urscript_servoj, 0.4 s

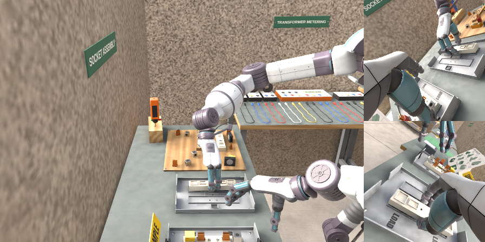R joints 89 27 -89 87 101 -51 -46, 671 93 891, -1 4 -100, -9 99 4, 30, tips 21 33 153, 34 83 154, 9 84 154. L joints 62 89 -70 131 25 -26 49, 557 345 971, 31 -4 -95, -84 45 -30, 119, tips 21 14 152, 30 -130 154, 6 -130 154. Torso joints 514. Base. Camera 698 1068 1592, 9 -91 -41, -100 -9 -1
servoj([1.5615, 0.4645, -1.5563, 1.5139, 1.7660, -0.8893, -0.7980]) # right
rq_move(190) # right
set_thumb([0.021, 0.033, 0.153]) # right
set_index([0.034, 0.083, 0.154]) # right
set_middle([0.009, 0.084, 0.154]) # right
servoj([1.0823, 1.5620, -1.2207, 2.2855, 0.4431, -0.4524, 0.8632]) # left
rq_move(0) # left
set_thumb([0.021, 0.014, 0.152]) # left
set_index([0.030, -0.130, 0.154]) # left
set_middle([0.006, -0.130, 0.154]) # left
set_torso([0.514])
set_base([0.000, 0.000, 0.0000])

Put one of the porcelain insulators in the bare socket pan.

servoj([1.5554, 0.4673, -1.5601, 1.5173, 1.7495, -0.8752, -0.7896]) # right
rq_move(221) # right
set_thumb([0.024, 0.054, 0.147]) # right
set_index([0.032, 0.072, 0.151]) # right
set_middle([0.008, 0.074, 0.151]) # right
servoj([1.0819, 1.5623, -1.2210, 2.2859, 0.4418, -0.4523, 0.8642]) # left
set_base([0.000, 0.000, -0.0001])
